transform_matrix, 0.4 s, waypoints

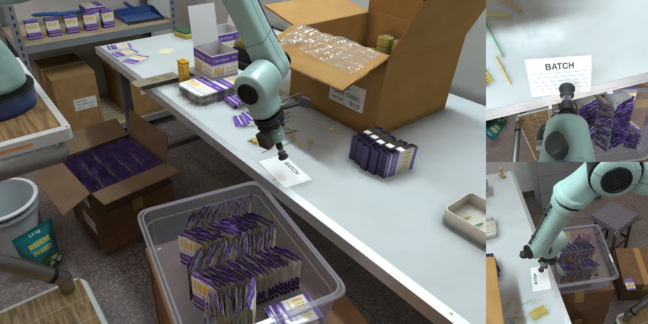R 795 -331 798, 30 -16 -94, 2 -98 17, 40. Camera 235 -959 1328, 48 68 -55, 82 -58 0
matrix: 0.955 0.022 0.296 0.795 0.073 -0.984 -0.160 -0.331 0.287 0.175 -0.942 0.798; gripper: 0.040

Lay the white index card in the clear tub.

matrix: 0.955 0.030 0.294 0.801 0.076 -0.987 -0.145 -0.322 0.285 0.160 -0.945 0.795
